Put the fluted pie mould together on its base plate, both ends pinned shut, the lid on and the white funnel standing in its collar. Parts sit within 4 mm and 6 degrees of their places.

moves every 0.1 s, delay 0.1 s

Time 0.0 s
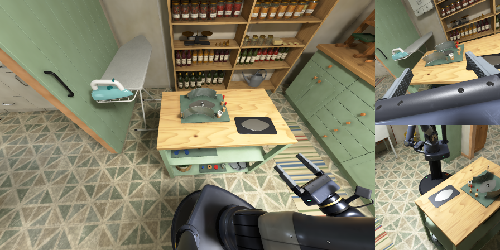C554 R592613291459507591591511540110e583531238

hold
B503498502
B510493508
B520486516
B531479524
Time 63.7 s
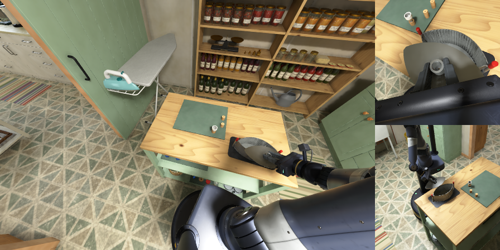C554 R598647313466568565589501545025e583533257

R501500533
R501501529
R501503522
R500506514
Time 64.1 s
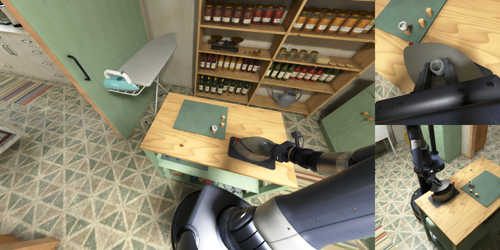C554 R598649327466568565589501545025e584535264

R500509506
R500508500
R500503499500501500500
hold
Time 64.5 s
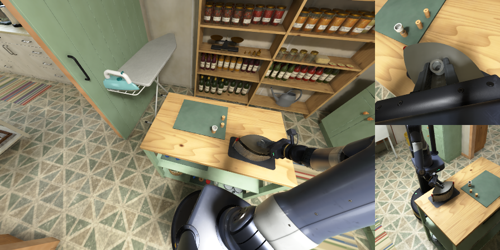C554 R598652329467568565589500545025e586537266

hold
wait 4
R500499500
hold
hold
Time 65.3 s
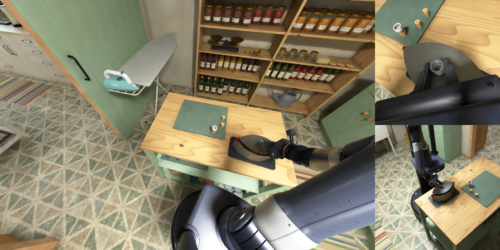C554 R598652329467568565590501545025e586537266

hold
R500500499
R500501498
R500503498
R500504499
R500504499
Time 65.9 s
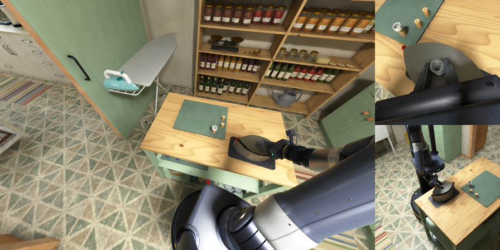C554 R598653329467568565590501545025e587538267

R500504499
R499504499
R499504499
R500504499
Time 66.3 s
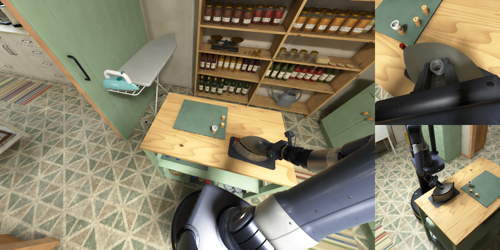C554 R598655329467568565590501545025e589539268

R500504499
R500504500
R499505500
R500504499501500501500
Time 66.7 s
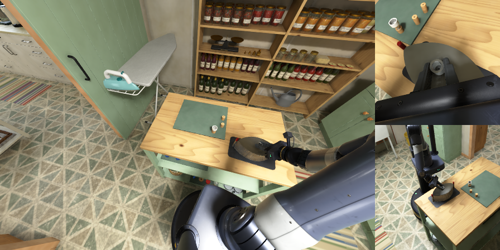C554 R598657329468569565590499545026e590540269

R500499499500500500500
hold
hold
hold
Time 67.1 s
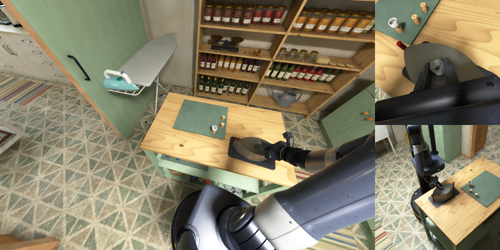C554 R598657329468569565590500545025e590540269

hold
hold
R500499500501500501500
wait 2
R500502500
R500503500
hold
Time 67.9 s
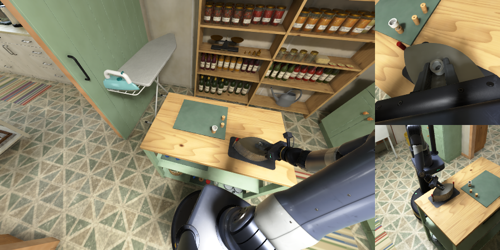C554 R598657329468568566590499544025e590540269

hold
R500502500
R501500500
R502499500
hold
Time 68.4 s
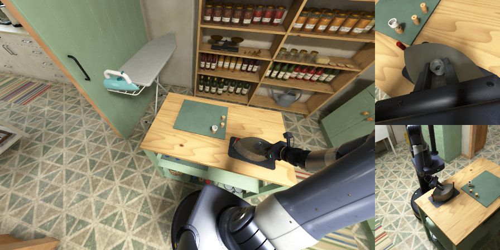C554 R599657329468568565590500544025e590540269

hold
R501501499
R501502499
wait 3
R502500499
R504498499
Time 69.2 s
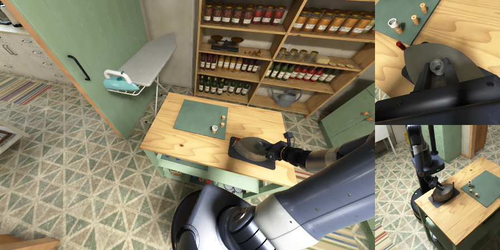C554 R599657329468568566590500545025e590540269

hold
R504498500
R504500500
R504502499
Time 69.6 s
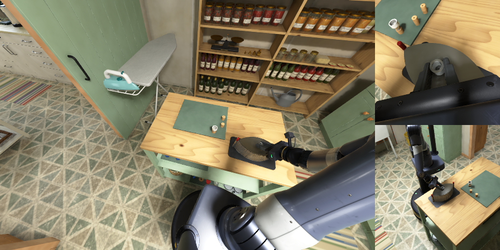C554 R599657329467568566590501545025e591540269

R503502499
hold
hold
R504499499
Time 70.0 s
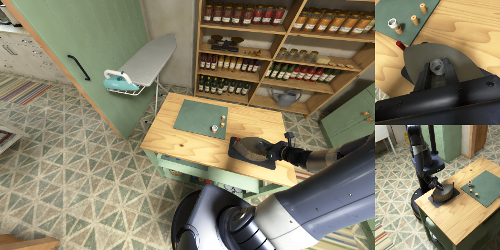C554 R600657329467568566589500545025e591540269

R505496498
R505495498
R503494499501501500500
R502495499502502499500
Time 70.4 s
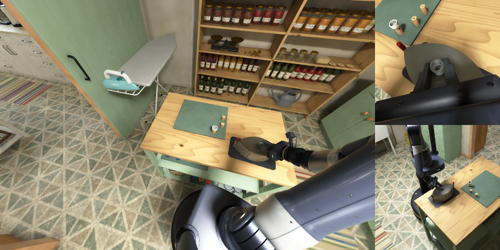C554 R600656329466567566589501545025e591540268

R501496499
R501497499501501499500
hold
hold
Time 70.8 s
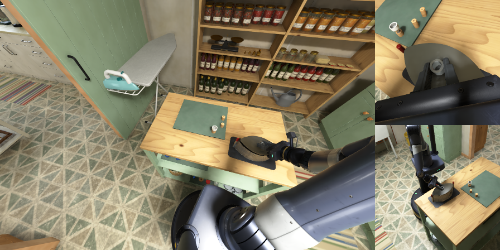C554 R600655329468566568590500543025e590540268

R500499499
R499500499
R498500499
R497500499
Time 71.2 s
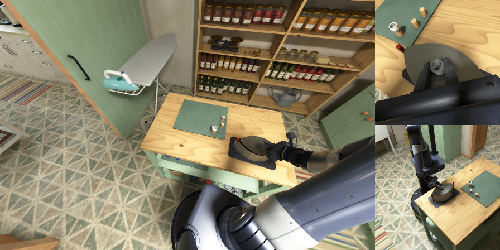C554 R599656329468566568590499543025e590540268

R496499500
R496498500
hold
R499499499
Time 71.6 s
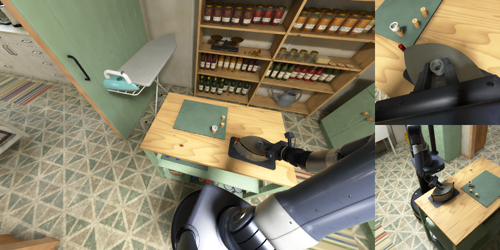C554 R598656329468566568590499543025e589539268

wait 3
R499499499501499501500
R499500500
R500502500
R499503499
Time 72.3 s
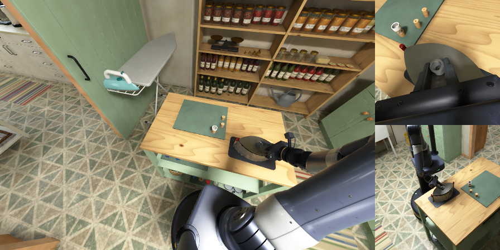C554 R598656330467566568590500544025e590540269

R499503499
R500503499
R500504499
R500503499
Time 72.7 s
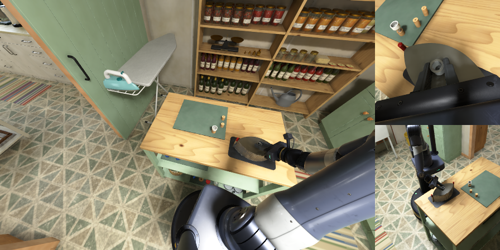C554 R598658329467566568590500544025e592541270

R500501499500500500500
R500501500
hold
hold
R500501500500500500519
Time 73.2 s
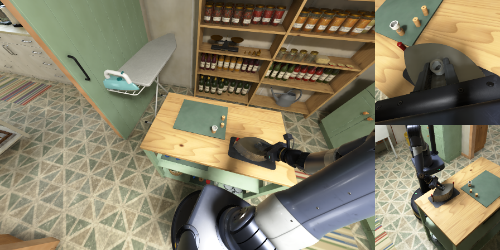C554 R598658330466565568590501544026e592541270

R499500499
R499499499
hold
hold
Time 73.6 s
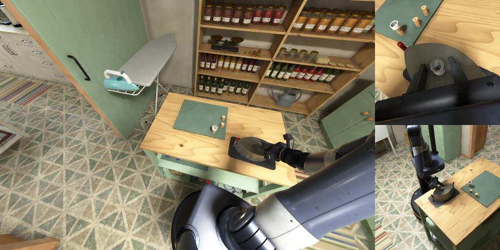C554 R598658329466565568590501544044e592541270

R503493493
R505486487500500500511
R503479483
R496475485
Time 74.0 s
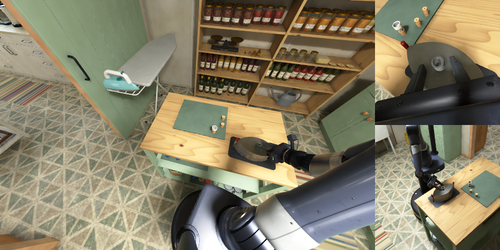C554 R599653325466565568590501544055e589538265

R480476498500500499500
R464482513
R457487521
R457492522499501500500
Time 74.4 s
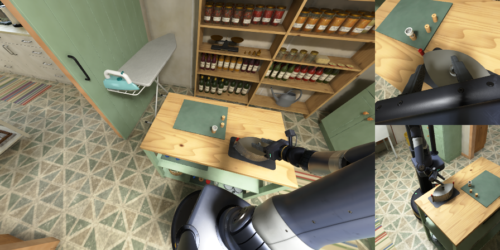C554 R586644328467566568590500544055e576531262

R456498522
R457503522
R458509522500500500500
R460514520
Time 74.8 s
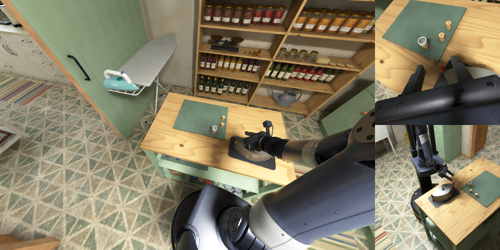C554 R567646338468567567590500543055e567531266

R464516518
R470514515500500500500
R478510511
R484507508500500500500
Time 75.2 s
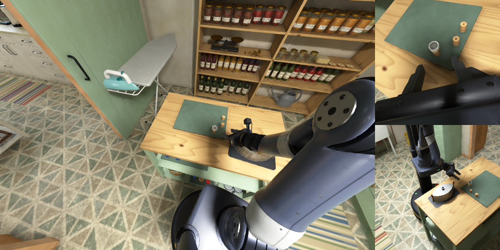C554 R554652345468567567590500543055e563534276

R492504504
hold
hold
hold
R498504505
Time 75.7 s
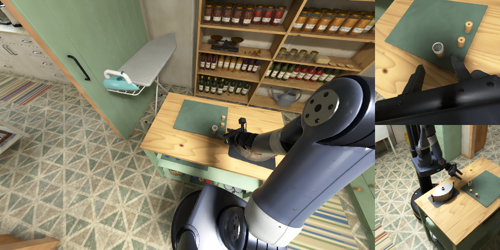C554 R552653346469567567590500543055e562534278

R496510511
R494515518
R492519521
R491521522
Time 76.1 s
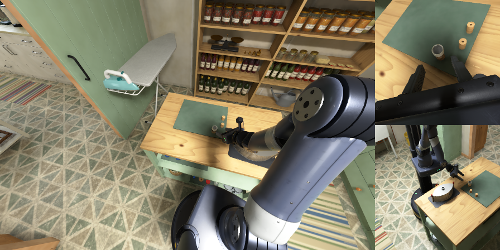C554 R549658352468567567590500543055e561540287

R491522522
R491519519
R492516516
R495512512
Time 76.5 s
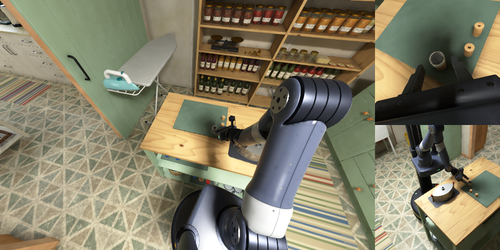C554 R545667361468567567590500543055e560548298

R496509509
R498504504
R500500501
hold
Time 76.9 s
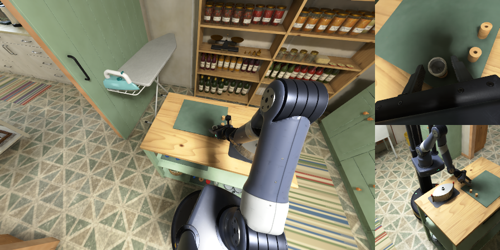C554 R544671365469567567590500543055e559550301

R500500499500500500473
hold
hold
hold
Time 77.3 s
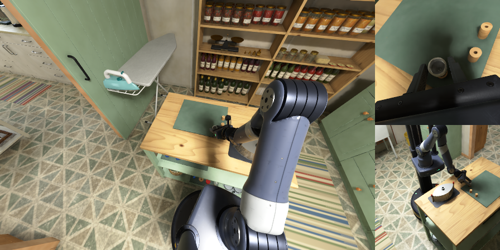C554 R544671365469567567590500543034e559550301

hold
hold
R501499499500500500494
hold
hold
R500499499
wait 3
R500489499
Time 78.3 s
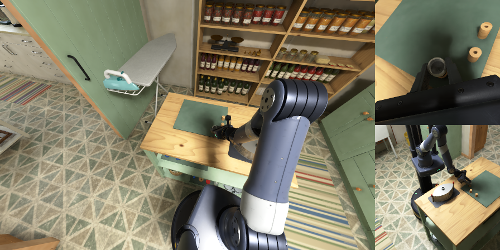C554 R544671365469568567590500543033e559550301

R501478499
R502467497
R505459495500501500500
R513457488500503500500
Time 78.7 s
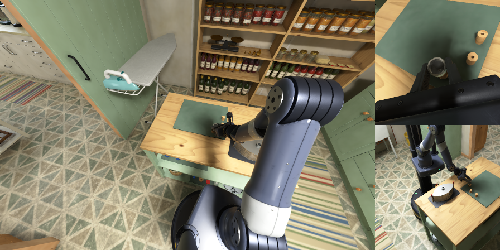C554 R544660364469568567590500543033e558541290

R522461480500504500500
R530470472500506500500
R535480467500507500500
R537486466500507500500
